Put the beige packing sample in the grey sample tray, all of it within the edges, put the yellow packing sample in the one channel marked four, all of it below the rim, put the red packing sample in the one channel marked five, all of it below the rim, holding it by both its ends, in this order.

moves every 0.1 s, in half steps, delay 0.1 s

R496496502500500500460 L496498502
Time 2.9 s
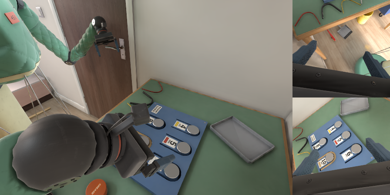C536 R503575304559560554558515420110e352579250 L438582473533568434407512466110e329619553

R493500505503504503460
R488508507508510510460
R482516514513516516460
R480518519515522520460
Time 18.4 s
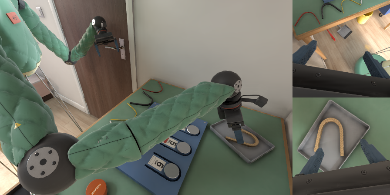C536 R579612342544589487471500404107e444573284 L438582473533568434407512466110e328619553

R391502540501506502500
R390502543499504503500e466516480
R392502542499504503500
R392504542501506502500
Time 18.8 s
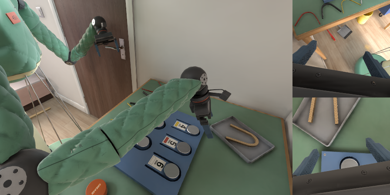C536 R556613351543589485467500406110e435574277 L438582473533568434407512466110e328619553

R391502540501506502500
R391502540501506502500
R392502542500506500500
R392504542500506500500
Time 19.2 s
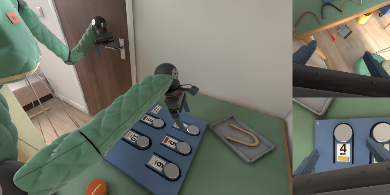C536 R533614360543589483463501407110e428575272 L438582473533568434407512466110e329619553

R392504542501506502500
R392502542499506503500
R392502542499506503500
R391502540500506500500e499498498
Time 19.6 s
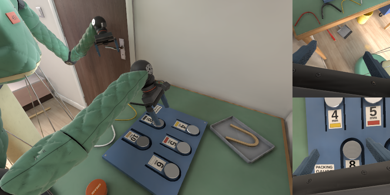C536 R510614368542589481459500409110e423579271 L438582473533568434407512466110e329619553

R391502540500506500500e507490497
R394502541e518484501
R397502540501504502500e526478505
R404500535501506502500e528482510
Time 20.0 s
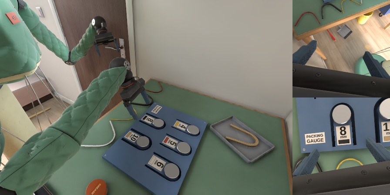C536 R487615377541589480456500410110e426574269 L438582473533568434407512466110e329619553

R425502529e525490514
R450502521498502501500e518500512
R478498509e509506511
R491498504501502502500
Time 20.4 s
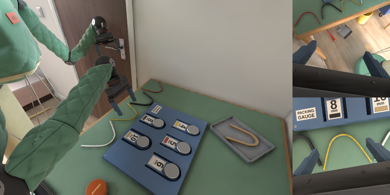C536 R474616382541589478453500412110e429573271 L438582473533568434407512466110e329619553

hold
hold
hold
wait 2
R496498502
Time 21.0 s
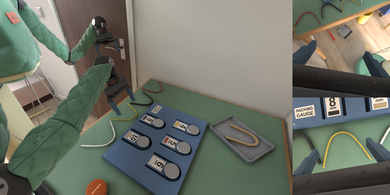C536 R473616382540589479453500412110e429573271 L438582473533568434407512466110e329619553

hold
R498498501
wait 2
R502508499
R507522495
R510534494
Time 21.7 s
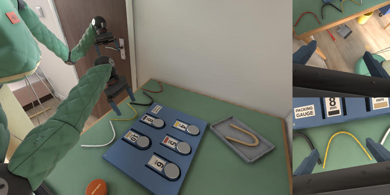C536 R474618382540589479453500412110e428573270 L438582473533568434407512466110e329619553

R512538493
R507530497
R500516500
R496506502
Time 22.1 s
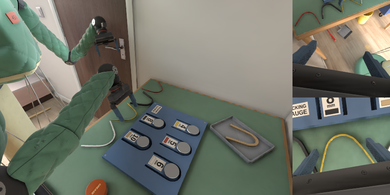C536 R477625381540589479452500412110e427574270 L438582473533568434407512466110e329619553

hold
hold
R498496501500498500460
R498496501500498500460
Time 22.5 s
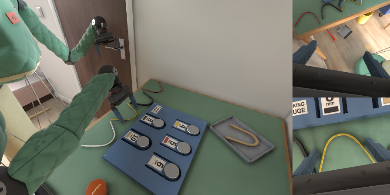C536 R476626381540589479453500412110e427574270 L438582473533568434407512466110e329619553

R498496501499500498460
R498496501499500498460
R496496502500500500490
R496498502500500500490
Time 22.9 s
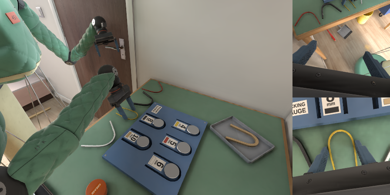C536 R476626381540589479453500412062e427574270 L438582473533568434407512466110e329619553

R498498501500500500490
R498496501500500500490
R498496501500500500490
R498498501500500500490
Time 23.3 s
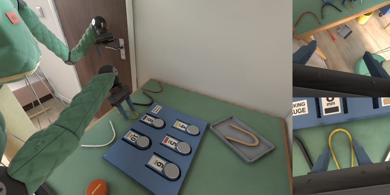C536 R477626381540589479453500412056e427574270 L438582473533568434407512466110e329619553

R498498501500500500490
R496496502500500500490
R496496502500500500490
R498496501500500500490
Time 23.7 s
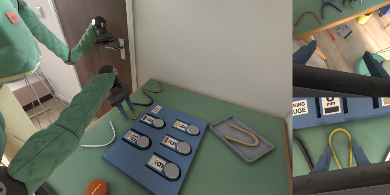C536 R476626381540589479453500412047e427574270 L438582473533568434407512466110e329619553

R498498501500500500490
R498498501499500498490
R497496499499500498490
R497496499500500500490
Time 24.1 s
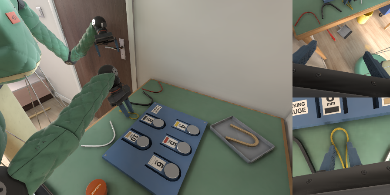C536 R477626381540589479453500412027e427574270 L438582473533568434407512466110e329619553

R498498501500500500490
R496498502500500500490
R496496502500500500491
R498496501500500500491
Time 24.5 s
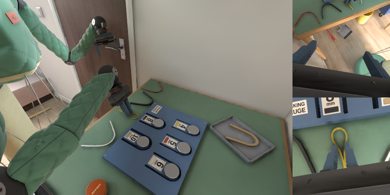C536 R476626381540589479453500412017e426574270 L438582473533568434407512466110e329619553

R498496501500500500491
R498498501500500500495
hold
hold
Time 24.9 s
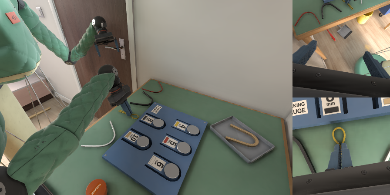C536 R477626381540589479453500412004e427574270 L438582473533568434407512466110e329619553

hold
hold
R500484500
R502470499
R507450497
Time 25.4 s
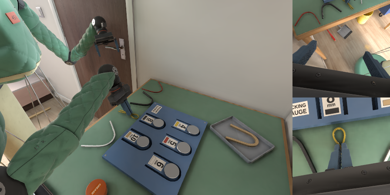C536 R477623381540589479453500412004e427573270 L438582473533568434407512466110e329619553

R517434493
R533428486500502500500
R549430478
R566446471501502502500
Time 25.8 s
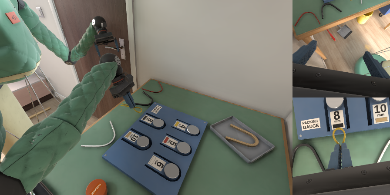C536 R484609378540589479453500412004e430567268 L438582473533568434407512466110e329619553

R581460465501504502500
R593474462501504502500
R594486461501504502500
R595492459
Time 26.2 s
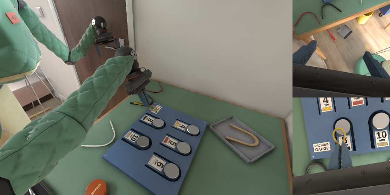C536 R504604370537590478450499413004e433560266 L438582473533568434407512466110e329619553

R592496460503502501500
R595496459503504501500
R596494461
R594498461500502500500
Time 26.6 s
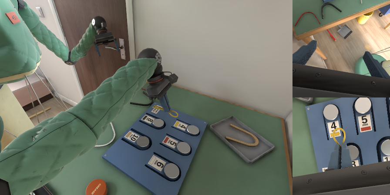C536 R525604361535591479448500415004e436559268 L438582473533568434407512466110e329619553

R590500461501502502500e524504522
R583504464503504501500
R570508471
R548510480500502500500
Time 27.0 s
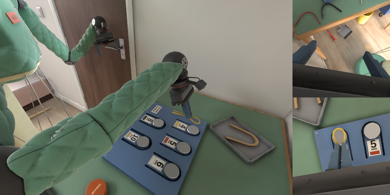C536 R543606353533592479446500416004e439559271 L439582473533568434407512466110e328619553

R530506488
R511500495
hold
R496496502
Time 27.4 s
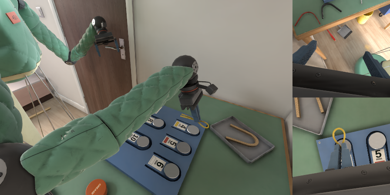C536 R548607351533592479446500416004e441560273 L438582473533568434407512466110e328619553

hold
R496500502
R496520502
R498540501
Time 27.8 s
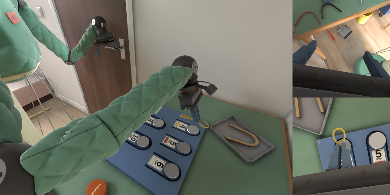C536 R548609351533592479446500416004e440561273 L438582473533568434407512466110e328619553

R499550503
R498546501
R496530502
R496512500500500500526
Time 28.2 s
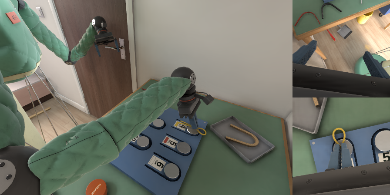C536 R548619351533592479446500416004e439564274 L439582473533568434407512466110e328619553

R496502502
hold
hold
R498496501500500500530
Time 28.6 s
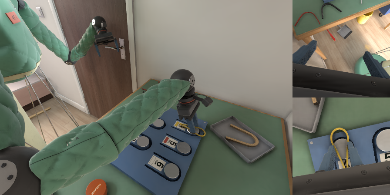C536 R548620351533592479446500416030e439565274 L438582473533568434407512466110e328619553

hold
hold
R496498500
R496498500499500498526
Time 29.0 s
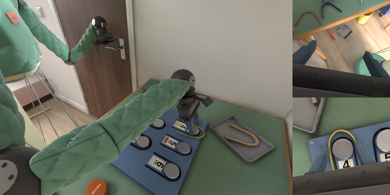C536 R548620351532592479446500416060e439565274 L438582473533568434407512466110e328619553

R498498501
R498502501500500500529
R496506502
R496508502
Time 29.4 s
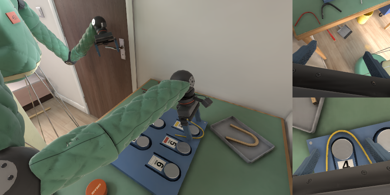C536 R547621351533592479446500416110e439565274 L438582473533568434407512466110e328619553

R496504502
R493498503500500500482
R488496507
R483496511500500500470
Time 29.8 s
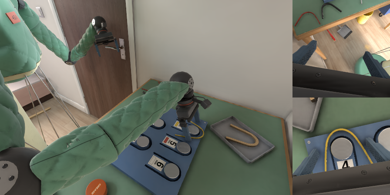C536 R546622352533592479446500416097e439566274 L438582473533568434407512466110e328619553

R478496515
R473496518500500500492
R470496517
R470496517500500500494
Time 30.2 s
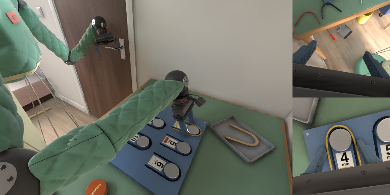C536 R541622355533592479446500416072e438566274 L438582473533568434407512466110e328619553

R474496515
R477496514500500500490
R483496511500500500490
R488496507500500500490
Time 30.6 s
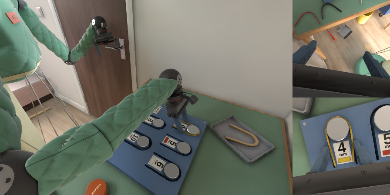C536 R537622358533592479446500416056e437567273 L438582473533568434407512466110e328619553

R490496506500500500490
R490496506499500498490
R488496507499500498490
R488496507
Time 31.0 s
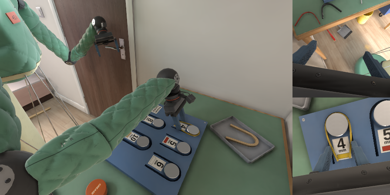C536 R535622359533592479446500416040e437567273 L438582473533568434407512466110e328619553

R490496506500500500506
R491496504500500500512
R493496503
R493496503500500500505
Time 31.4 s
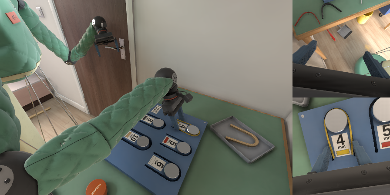C536 R534622360533592479446500416052e437567273 L438582473533568434407512466110e328619553

R492496506
R492496506500500500504
R492496506
R493496503500500500506
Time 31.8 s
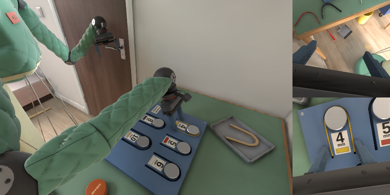C536 R532622361533592479446500416061e437567273 L438582473533568434407512466110e328619553

R494496502
hold
hold
hold
R496480502 L494498500498504490460
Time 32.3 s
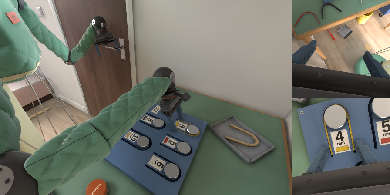C536 R532622361533592479446500416067e436567273 L438582473533568434407512466110e329619553

R496464502 L490498502498510479460
R496458506 L484500504498512473460
R494462511 L484500504498514468460
R489476531499504498500 L484500502499516466460
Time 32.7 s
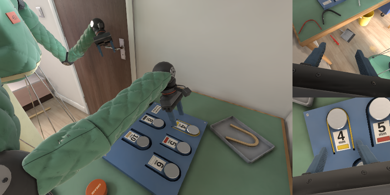C536 R531615363533592479446500416067e438565273 L436582474539560430408529474062e319620553

R482492551498508494460 L485500500498516464460
R475504575498510490460 L486502502500514463478
R471504594497512486460e530554568 L486502502501512465500
R469504604498512484470e546530570 L486500502501512465500
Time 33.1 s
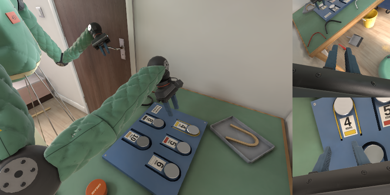C536 R527615378537589475440503420028e442574283 L433583474545549426417553484019e307622551

R470502605499512483500e559500564 L487500501500512463500
R473498602499510481500e565484564 L487500499503512464500
R473496604500508478500e568478571 L486502497503512464500
R474492606503506475500e567474574 L487504499505510464500
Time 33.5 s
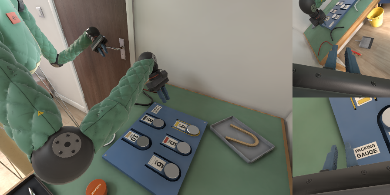C536 R521616400548583471435512425018e455572297 L431584473550537422433573492019e297623549

R471486603504504472500e565470575 L488504498505510464500
R459482601502498478500e565462575 L488502498505510464500
R447482593499490487500e562454572 L490504497505508464500
R430490583496486502500e559448569 L491506495506506463500
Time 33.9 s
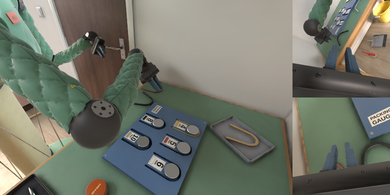C536 R513613422561574473439523424018e469563312 L429585473553526419455589499019e289624545

R416498574493484516500e558440573 L491506493508506462500
R411504567491484525500e555438577 L493504494509506464500
R407510564491484530500e551438583 L495506493511504463500
R419512555491488530500e543446578 L497508493512504465500
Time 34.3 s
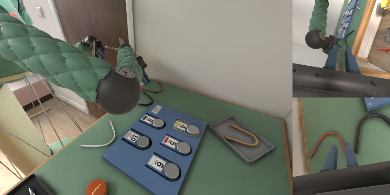C536 R495614437553581475446510416018e480550327 L428587472556516419481598507019e283625540

R433510543493490525500e529464566 L496508491513502464500
R460506523495494515500 L500510489513502464500
R483500507 L503510486516500465500
L507510484518500465500e501514471
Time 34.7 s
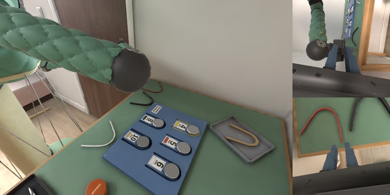C536 R486616443545585474450500414018e484545336 L429589470558510419508598517019e280627535

R499498498501502502500 L505510487518500469500e503514471
L503506492510500483500e506510482
L500502496504498494500
hold
